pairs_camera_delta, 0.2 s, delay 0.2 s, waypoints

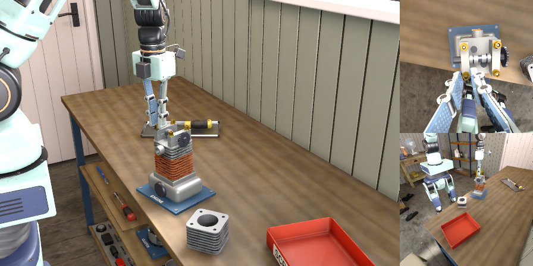R -113 -37 1189, 2 91 41, 81 23 -54, 17. Base. Camera 680, -3 -91 -41

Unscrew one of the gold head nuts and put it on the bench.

position x=+0 y=+0 z=+0 rotation rx=+0.4 ry=+24.9 rz=+11.4 | base forward=+0 left=+0 turn_left=+0.0
